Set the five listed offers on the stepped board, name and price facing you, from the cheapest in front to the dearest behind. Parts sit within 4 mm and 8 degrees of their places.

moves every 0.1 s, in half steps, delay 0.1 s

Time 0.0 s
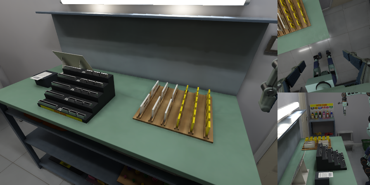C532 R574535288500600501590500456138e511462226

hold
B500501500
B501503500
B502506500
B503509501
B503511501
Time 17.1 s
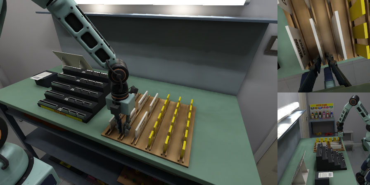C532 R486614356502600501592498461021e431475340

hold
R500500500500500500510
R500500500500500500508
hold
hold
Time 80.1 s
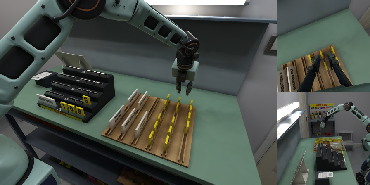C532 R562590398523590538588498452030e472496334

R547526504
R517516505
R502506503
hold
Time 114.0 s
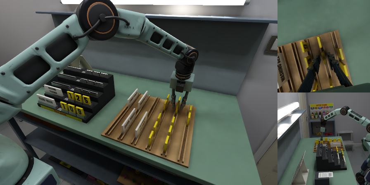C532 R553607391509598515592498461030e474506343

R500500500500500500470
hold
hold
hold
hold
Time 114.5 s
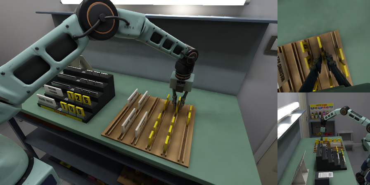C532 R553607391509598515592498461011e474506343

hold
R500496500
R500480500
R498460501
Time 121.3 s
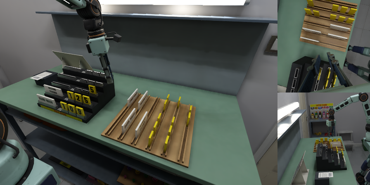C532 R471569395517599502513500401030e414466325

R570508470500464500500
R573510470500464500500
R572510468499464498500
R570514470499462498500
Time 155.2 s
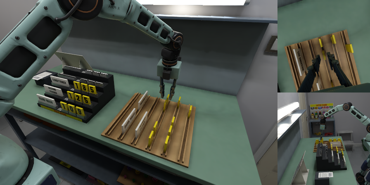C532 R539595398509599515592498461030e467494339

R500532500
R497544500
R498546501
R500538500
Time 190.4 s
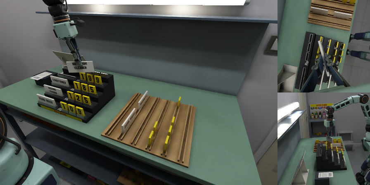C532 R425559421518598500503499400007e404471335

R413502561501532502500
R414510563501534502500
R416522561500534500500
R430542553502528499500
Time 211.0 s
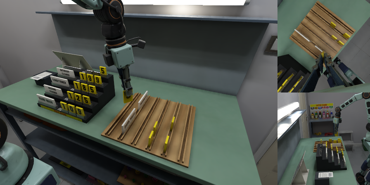C532 R489568368516598507548498412006e421462307

R416468559501540502500
R417472563501540502500
R420474566501538502500
R422478569501538502500
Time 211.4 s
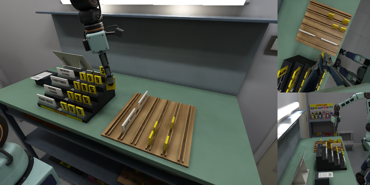C532 R470561381517598503520499402006e418462307

R424482575501538502500
R428486580500538500500
R431490583500538500500
R437496588501538502500
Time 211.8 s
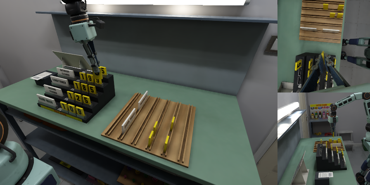C532 R453557397517598498491499400006e415464318

R442500592503536500500
R453508596503530500500
R465516597503522500500
R483528595501512502500
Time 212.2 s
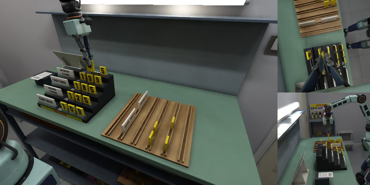C532 R441557418516598493465499406006e412472337

R500536587
R514534563
R520528538
R514514517
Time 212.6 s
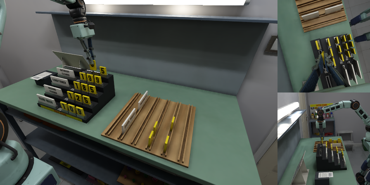C532 R439563436515598492460499408006e412484355

hold
hold
hold
hold
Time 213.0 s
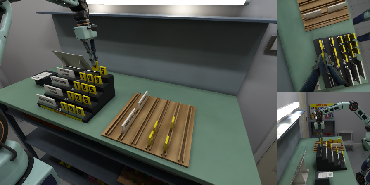C532 R441565438515599493461500408006e413486357

R500506500
R499510498
R499512498
R500510500
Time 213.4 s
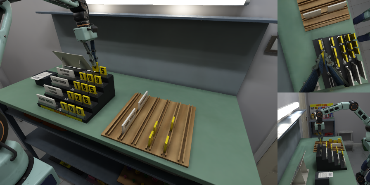C532 R441567438515599493461500408006e413486357

R500510500
R500512500
R500512500
R500512500
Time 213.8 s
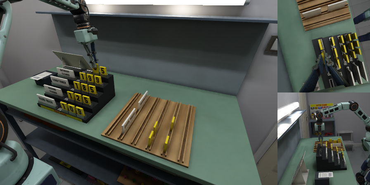C532 R441569438515599493461500408006e413486357

R500510500
R500510500
R500508500
hold
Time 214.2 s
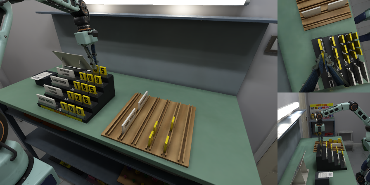C532 R441572438515599493461500408006e412487358

hold
hold
R500500500500500500523
hold
hold
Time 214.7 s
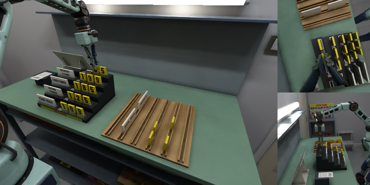C532 R441572438515599493461500408010e412487358

hold
hold
hold
R502490499
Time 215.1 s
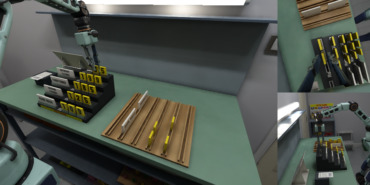C532 R441572438515599493461500408030e412487358

R502470499
R508456491500498500500
R521452475500492500500
R541460452500482500500
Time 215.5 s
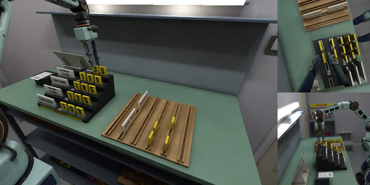C532 R442565436516599493462500408030e413485356

R559470433500472500500
R568484421500466500500
R572496417500462500500
R574502416499462498500
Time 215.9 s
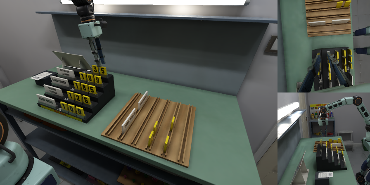C532 R455560421517599497483500401030e417475343

R572506417497464500500
R572512420497464500500
R573516419500462500500
R572518417500462500500
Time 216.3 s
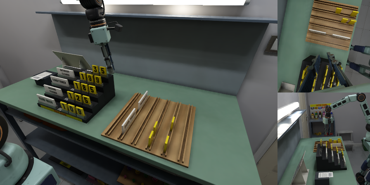C532 R471562403517599502512500401030e421468328

R569520420499464498500
R570524421497464500500
R572526420498462501500
R571528419500462500500
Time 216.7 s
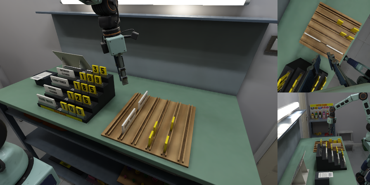C532 R487567385516599506539500408030e424465318

R569530420499462498500
R569532423499462498500
R569536423499462498500
R569538423500462500500
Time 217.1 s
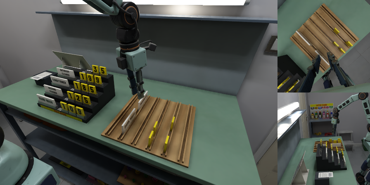C532 R503574367514599510564499423030e429464314

R567540424500462500500
R567544427499462498500
R565546428499462498500
R562548430499466498500
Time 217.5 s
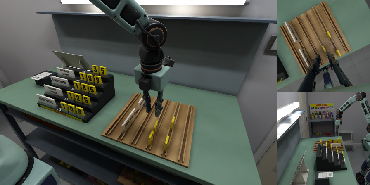C532 R518583350510599514583499444030e439467314

R559552433500472497500
R546548448502480499500
R525534470500490500500
R511518488
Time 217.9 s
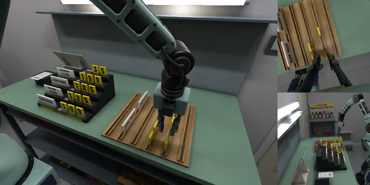C532 R529594337507599515592499460030e453472314

hold
R500502500
hold
hold
R498514501
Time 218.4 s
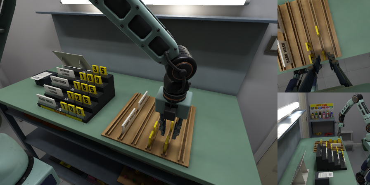C532 R530595336508599515592499461030e455473314

R497530500
R500542500
R500546500
R500538500
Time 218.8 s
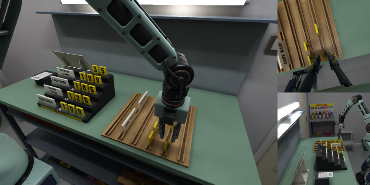C532 R529601336508599515592499461030e458475315

R500524500
R500510500
hold
hold
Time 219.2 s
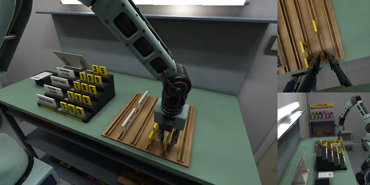C532 R529607336508599515592499461030e461477316

R500500500500500500470
hold
hold
hold
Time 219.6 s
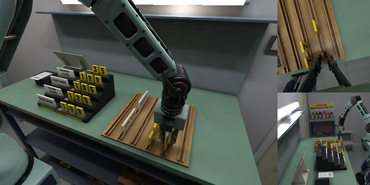C532 R529607336508599515592499461015e461477316

hold
hold
R499496498
R499480498
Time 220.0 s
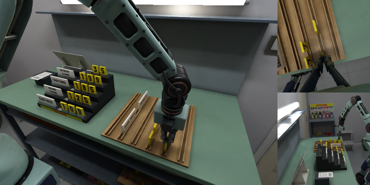C532 R529607336508599515592499461006e461477316

R497460502
R486438511500502500500
R471426521500506500500
R449426535500516500500
